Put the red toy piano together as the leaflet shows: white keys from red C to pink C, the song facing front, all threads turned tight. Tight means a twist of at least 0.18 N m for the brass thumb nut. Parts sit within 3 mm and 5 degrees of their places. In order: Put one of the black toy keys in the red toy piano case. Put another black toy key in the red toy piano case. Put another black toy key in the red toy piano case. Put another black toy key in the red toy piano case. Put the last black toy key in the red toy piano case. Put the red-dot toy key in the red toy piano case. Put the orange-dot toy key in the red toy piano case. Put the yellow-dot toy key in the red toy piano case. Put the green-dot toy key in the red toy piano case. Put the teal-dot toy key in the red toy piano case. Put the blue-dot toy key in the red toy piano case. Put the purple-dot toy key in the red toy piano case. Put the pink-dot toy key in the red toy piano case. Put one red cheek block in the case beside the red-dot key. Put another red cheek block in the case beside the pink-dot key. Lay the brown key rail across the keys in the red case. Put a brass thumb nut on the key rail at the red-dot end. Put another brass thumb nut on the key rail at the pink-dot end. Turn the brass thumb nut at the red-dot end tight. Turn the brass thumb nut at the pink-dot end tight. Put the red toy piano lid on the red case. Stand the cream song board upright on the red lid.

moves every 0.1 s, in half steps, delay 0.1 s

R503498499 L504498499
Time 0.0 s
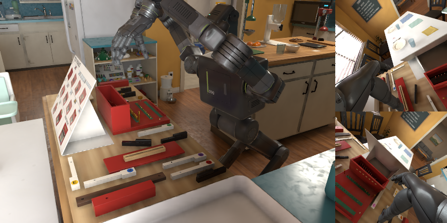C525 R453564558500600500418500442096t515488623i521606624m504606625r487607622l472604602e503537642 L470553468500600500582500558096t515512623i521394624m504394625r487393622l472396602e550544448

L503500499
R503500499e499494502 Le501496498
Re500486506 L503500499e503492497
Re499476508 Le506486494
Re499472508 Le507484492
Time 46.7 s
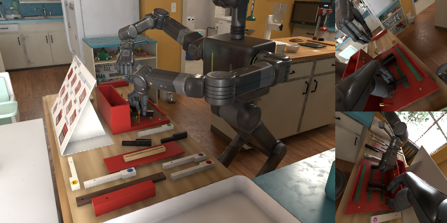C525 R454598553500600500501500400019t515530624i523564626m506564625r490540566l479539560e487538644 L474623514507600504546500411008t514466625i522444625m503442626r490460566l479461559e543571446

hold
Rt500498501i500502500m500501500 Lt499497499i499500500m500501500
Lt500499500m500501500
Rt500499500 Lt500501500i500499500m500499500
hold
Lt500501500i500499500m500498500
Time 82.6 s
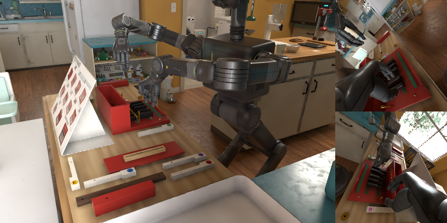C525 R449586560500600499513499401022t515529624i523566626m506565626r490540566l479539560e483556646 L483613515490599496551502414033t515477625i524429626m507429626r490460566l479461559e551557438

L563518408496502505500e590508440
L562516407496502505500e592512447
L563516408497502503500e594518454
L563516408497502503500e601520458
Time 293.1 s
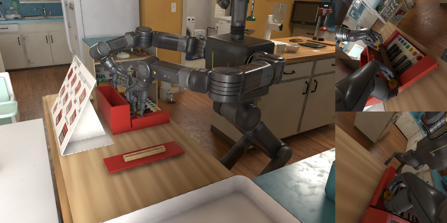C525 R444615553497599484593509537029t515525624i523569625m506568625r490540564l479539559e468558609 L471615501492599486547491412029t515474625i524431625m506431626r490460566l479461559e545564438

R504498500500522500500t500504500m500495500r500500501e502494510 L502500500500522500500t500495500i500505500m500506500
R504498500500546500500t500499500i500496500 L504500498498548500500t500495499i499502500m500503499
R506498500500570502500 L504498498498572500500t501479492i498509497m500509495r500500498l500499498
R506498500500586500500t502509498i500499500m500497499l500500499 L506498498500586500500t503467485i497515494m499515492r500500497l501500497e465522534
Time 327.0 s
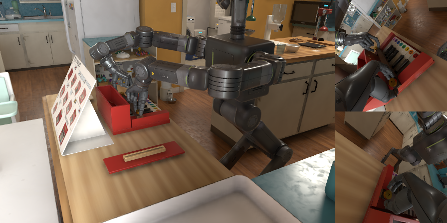C525 R444615553497599484594508532032t515523624i524570626m506569625r491539563l479539558e468557610 L471615500491599486541491409032t515477624i524431625m506429625r490460563l478461556e545561438

Rr499500502 Ll501500502
Lr500500502
Rt500501500i500497500m500499500r500501501 Lt500498500i500501500m500501500
Rt500504500i500495500m500496500r500501501 Lt500495500i500504500m500504500
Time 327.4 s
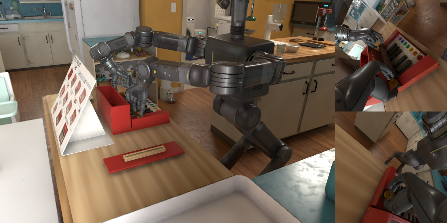C525 R444616553497599484593509537031t515523624i523570625m506569625r490539565l479539559e468557609 L471615501491599486547491412031t515476624i524430625m506430625r490460565l479461559e546559438

R502496500502504500500i500495500 L504498500500504500500
R502496500502524496500t500504500i500495500m500496500 L504500500500524500500t500495500i500504500m500504500
R502498498502548494500t500504500m500496500 L504500498500550500500t500496500i500504500m500504500
R502500500502572490500t501509498i500495499m500497499r500500499l500500499e506506534 L504498498500574500500t499500500i500499500m500499500
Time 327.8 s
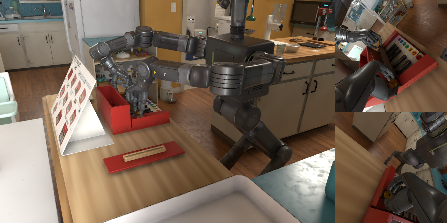C525 R444615553497599485595508531023t515526624i523565626m506565625r490540566l479539560e468557609 L471615501491599486542491410023t515471624i524434625m506433625r490460566l479461559e545560438

R504500500500586490500t503526491i498488495m500490495r500500497l500500498 L504498496498588500500t501486495i499506498m500506497r500499499l500500499
R504498500498592492500t506539481i497480491m499484491l501500497 L504498496500594500500t503470487i498514495m499514494r500500497l500500498
R508498498498594496500i497481492m499485493r500500497e524502579 L504498498500596500500t505460479i497520492m499520490l500500497e451516556
R508496498498596500500t507538481i497480492m500484493r500500497l501501497e530494583 L504496498500598500500i497520492m499520491r500500497
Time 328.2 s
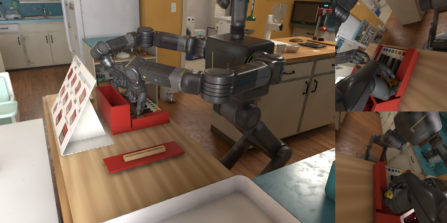C525 R443616553495599487597502476017t514530623i524562625m505561623r490540564l479539558e470559619 L471616500485599493487491401018t516468623i524436625m506434624r490460565l479461558e539567444

R510496496500596502500t507537482r500500497e534490579 L506496498500598500500t504461479i497521492m499520491r500500497l501499498
R510496496498586500500t506534485i496482493m500486494r500500497l500500498 L506496498500588500500t504462480i497520493r500500497l501499498
R510496496498572500500t506530488i496485495m499488495r500501497l500500498 L506496498498574500500t503465482i496517494m500517493r500500497l501499498
R508496496498544500500t506525491i497488496m499491496l500500498 L504496502498546500500t502469486i496510496m502514494r500500497l500500498
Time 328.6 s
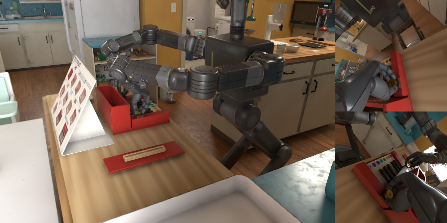C525 R443616553488599493563502422016t513530624i524561625m506561624r490540560l479540555e476558635 L471616500484599505429492430014t517467624i526440624m503436624r491460561l479460555e530568456

R508496496500518502500t505520494i499490497m500493498r500501497l500501498 Lt500475489i497508497m502511495l500500498
Rt505516495i499492497m500495498l500501498 Lt498479492i498506498m502509496r499499498l500500498
Rt504514496i499493498m501496499r500501498 Lt497483494i498505499m502507497l500499498
Rt504514496i499494498m501497499l500501499 Lt497484495i498504499r500499499
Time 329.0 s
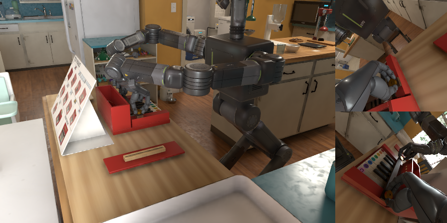C525 R444616553487599495546501411018t514529624i523562625m505561624r490541557l478541552e478558639 L471615500486599507416492446016t517468624i524438624m504436625r490460558l479460553e527568461

Rt502508498i500497499m500498499 Lt499491497i499502499m500504498
Rt500501500i500499500m499500500r500499501l500500501 Lt501498500i501500500m499501500r500501501l500501501
R506498500500482500500t500499500i500501500m499501500 L504498504498484502500t501500500i501499500m499500500
R506498500500452500500i500502500m500502500 L504498504498452502500t501500499i500498500m499499500e520498463
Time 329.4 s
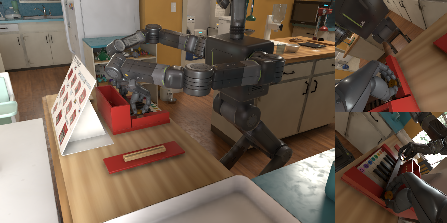C525 R444616553487599495546501411019t513527624i524562625m506561624r490542556l478542551e479558639 L471615500486599507416492446018t516470624i524438624m505435625r490459557l479459552e527568461

R502500500500418500500t501499500i500503500m500502500e467504437 L504498502500418502500t500500499i500497500m499498500
R500498500500394500500t501498500i500503500m500502500 L504498500500394502500t500500499i500497500m499497500
R500496498502382502500t500497500i500505500m500505500r500500502l500500502e459502396 L502498500500382502500t500504499i500495500m500496500r500500502l501500502e562494419
R500496498502378506500t501498500r500500504 L502498502500376502500t499504500i500496501m501498500r500500503l500500502
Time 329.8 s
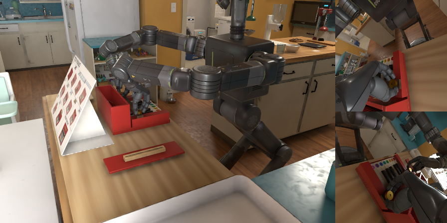C525 R444616553491599489582501443024t514525624i524565625m505564625r490541557l478541552e473559629 L471615500483599498451490413024t517472624i524435624m504433625r490460558l478460553e534568450

R500496500502384510500i500504501m501504501l501498503e476492407 L500496504502382502500m502499500r500501503l500501505e554464445
R502496502501396512500t501500500r500500505l501499503 L500496506502394502500t499501501r500500502
R502494502500420510500i500501500r500500504l500500503 L500496504502420504500i499499500m501499500r500500502l501501504
R500498502500456506500m500501500r500500504l500500503 L500496502502456502500r500500502
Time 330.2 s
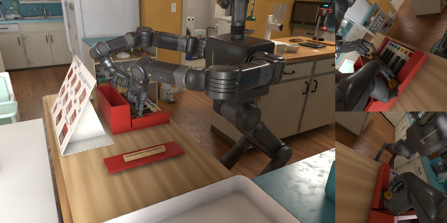C525 R444615553496599484598506518031t515523624i524570626m506569625r491541562l479540556e468558611 L471615500490599487529490405031t516476624i525431625m506431625r490461562l478461557e544562439

Lt499500500r500500502
Lr500500502
Rl500500501
R504496500t500502500i500499500m500498500l501499501 L504498500t500498500i500501500m500501500r500499502
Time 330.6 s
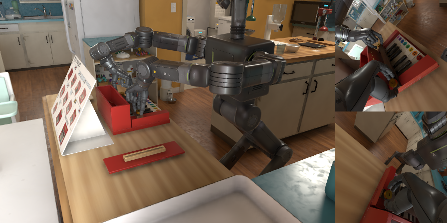C525 R444616553497599484593509537032t515523624i524570625m506570625r491541566l478540558e468558609 L471615501492599486547491412032t515476624i524430625m506430625r490461565l479461559e545559438

Rt500505500i500495500m500495500 Lt500495500i500505500m500504500
R502496500502502500500m500495500 L504500500500502500500
R502498500502522498500t500504500i500495500m500495500e500496502 L504500500500522500500t500495500i500505500m500504500
R502500498502546494500i500499500m500499500 L504498498500546500500t500496500i500504500m500504500
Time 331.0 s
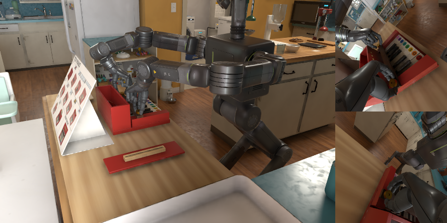C525 R444615553497599484593508536023t515527624i524565625m506565625r491541566l479539559e468558609 L471615501492599486545491411023t515472624i524434625m506433625r490460566l479461559e545559438

R502500500502570490500t502517495i499493498m500493497r499500499l500500499 L504498496500570500500t500496499i500502499m500502499
R504500500499586488500t504533486i498485494m499486493r499500497l500500497e508510550 L504498496500586500500t502479493i499510497m500509496r500500498l500499498e467534530
R506500502500594492500t506540480i497481492m499483491 L504498498500596500500t503467485i497517493m499516492r500500497
R508496502498596498500t508537482m500486493r500500497l501500497 L504496498500598500500t502475490i498514496m500513495l501500497
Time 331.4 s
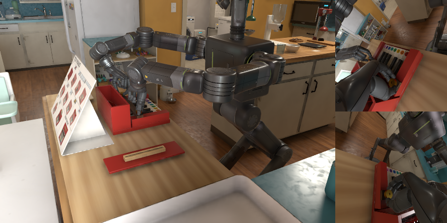C525 R443616553496599487599502486016t512531623i524563625m505560623r490540564l479539557e469559615 L471616500486599492496491400018t516468624i524436625m506435625r490460565l479461558e542566441

R510496500498594500500t509537483i497480493m500485493r500500497e530498583 L506496498500596502500t502473489i498516495m500514495r500500497l501499497e449508562
R510496498498594500500t510534484i497482493m500486493l501501498e532494577 L506496498500596502500t503469486i498517494m500516494r500500497
R510496498500588500500t510531487i497485495m499488495r500500497l500500498e533494569 L506496498498588500500m499516493r500500497l500500498
R510496498498576500500t510525490i497488496m500491496l500500498e529496555 L504496498498576500500t503470487i497514495m499514494r500500497l500500498
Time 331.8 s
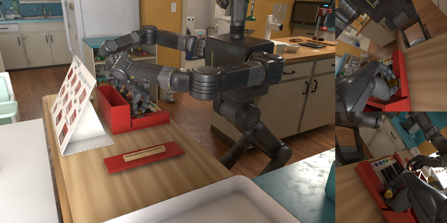C525 R443616553489599492569502428015t510531623i525562625m506560623r490540561l479540555e474558631 L471616500483599503436491424017t516469624i525438625m506437625r490460561l479460555e532568452

R512496497498548500500t510520494i498491498m500494498r500501497l500500498 L504496498498550500500t502475490i497511496m500510495l500500498
R512496497498522500500t509515496i498493498m500496499l500501498 Lt501479492i498509497m501508496r500499497l500499498
R512498497500504500500t508513497i498494498m500497499r500501498 Lt500482494i498508498m501507497l500499498
R510498498t507510497i499496498m500499499r500501498l500501499 Lt500483494i499507498m500506498
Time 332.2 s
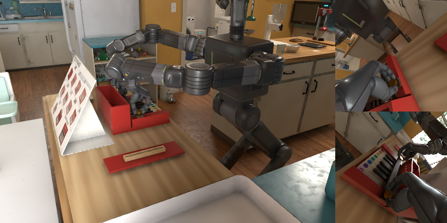C525 R443616553487599494545501411017t513529624i524563625m506560624r490541558l479540552e478557639 L471616500485599508416492446018t516470624i524438625m506437625r491459558l479459552e527567461

Rt507510498i499496499l500501499 Lr499499499l500499499
Rt504506499i499498500m500499500r500501500 Lt500490497i499504498m500504498
R510498500t500501500i500499500m500499500r500500501l500500501 L506496500t500498500i500501500m500501500r500500501l500500501
R510498500502486500500t499500500i500501500m500501500r500499501l500499501 L506496500498486502500t500501500i500499500m500499500r501501501l500501501
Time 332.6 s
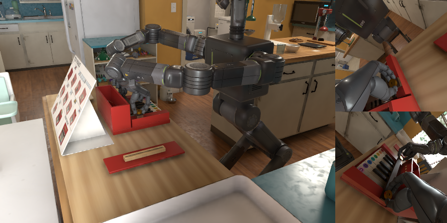C525 R443616553487599494546501411019t513528624i523563625m506561624r490542556l478541551e478557639 L471616500485599507416492446019t516470624i524437625m506436625r490458557l478458551e527567461

R508500502502454500500t500499500 L506496500498456502500t500501500i500498500m500498500
R506500502502422500500t501499500i500503500m500502500e467506441 L504498500500422502500i500497500m500497500e535502440
R502500500500396500500t501498500i500503500m500502500 L502498500500396500500t501500500i500497500m500497500
R500496498500382500500t502496499i500505500m500506500r500500502l501500502e459504398 L502498502500382500500t500504499i500496500m500496500r500500502l500500502e559492423
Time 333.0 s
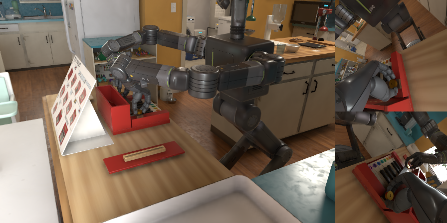C525 R444616553490599491575502434024t513525625i523565625m506563625r490541557l478540552e475558633 L471615500483599501441491419024t515473625i524435625m506434625r491459558l478459552e531568455

R500496498502378504500t502497499r500498503l501500503 L500498504500378502500t500504500i500496500r499500504l501502503
R500496500502384508500t502499500r500499506e476492405 L500496504502382504500r499501504l501501505e555468441
R502496502500398510500t501501500l500499505 L502496504502394504500r500502503
R502494502500418510500 L502496504502414502500t500499500r500500502l500500503
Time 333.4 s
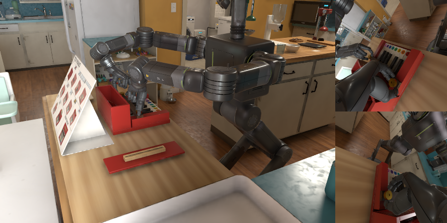C525 R444616553497599485600504509032t515522624i523569625m506569625r490539562l479540555e469559614 L471616500488599488518490402032t515477624i524431625m506430625r490460562l479461556e542564441

R502496502500452508500t500501500m500501501r500500502l500499503 L502496504502452502500r500500502
Rr500500502l501500502 L500498500502482502500l500500502
Lr500500502
Rr500501501
